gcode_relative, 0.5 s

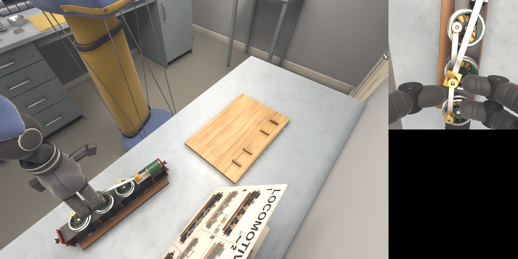R 479 -759 131, 2 0 -100, 91 -42 2, 16, tips 0 -20 158, 15 19 160, -15 18 159. Camera 819 -808 633, -27 55 -79, 92 39 -3

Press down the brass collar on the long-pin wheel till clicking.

G91 G1 X-6.5 Y7.1 Z46.1 A-12.5 B-9.6 C1.1 S66.8
M100 (thumb) 0.0 -22.3 16.6
M100 (index) 0.0 22.2 15.6
M100 (middle) 0.0 21.2 15.8
